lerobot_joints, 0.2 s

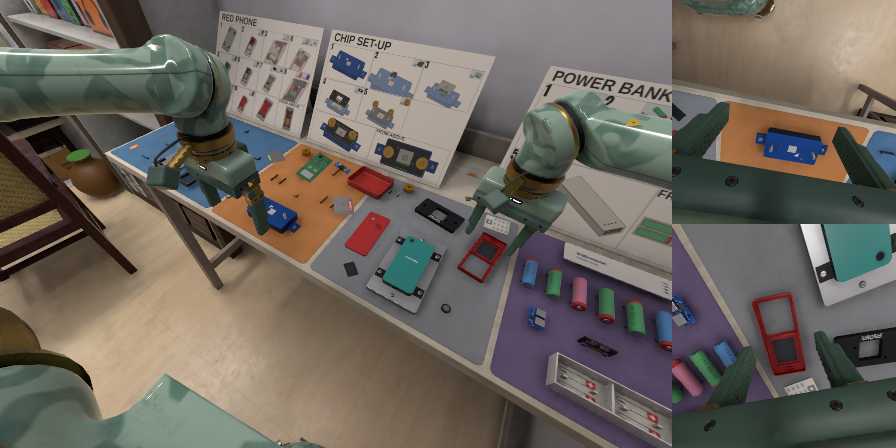R joints 108 19 -105 78 -109 95 -134, 567 -94 71, 0 0 -100, 31 95 0, 63. L joints 134 72 -120 127 132 -104 75, 393 322 123, -1 0 -100, 17 99 -1, 110. Torso joints 268. Base. Head 24 48. Camera 167 33 449, 61 28 -74, 41 -91 0
{"right_j1.pos": 107.9, "right_j2.pos": 19.1, "right_j3.pos": -104.6, "right_j4.pos": 77.7, "right_j5.pos": -109.0, "right_j6.pos": 95.5, "right_j7.pos": -134.1, "right_grip.pos": 57, "left_j1.pos": 133.6, "left_j2.pos": 72.1, "left_j3.pos": -119.8, "left_j4.pos": 127.0, "left_j5.pos": 131.8, "left_j6.pos": -103.7, "left_j7.pos": 74.7, "left_grip.pos": 100, "t1.pos": 268.0, "forward.pos": 0.0, "left.pos": 0.0, "turn_left.pos": 0.0, "pan.pos": 24.5, "tilt.pos": 47.7}

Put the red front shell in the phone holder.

{"right_j1.pos": 105.5, "right_j2.pos": 18.9, "right_j3.pos": -105.2, "right_j4.pos": 75.6, "right_j5.pos": -109.5, "right_j6.pos": 93.4, "right_j7.pos": -134.4, "right_grip.pos": 55, "left_j1.pos": 133.6, "left_j2.pos": 72.1, "left_j3.pos": -119.8, "left_j4.pos": 127.0, "left_j5.pos": 131.8, "left_j6.pos": -103.7, "left_j7.pos": 74.7, "left_grip.pos": 100, "t1.pos": 267.9, "forward.pos": 0.0, "left.pos": 0.0, "turn_left.pos": 0.0, "pan.pos": 24.5, "tilt.pos": 47.7}
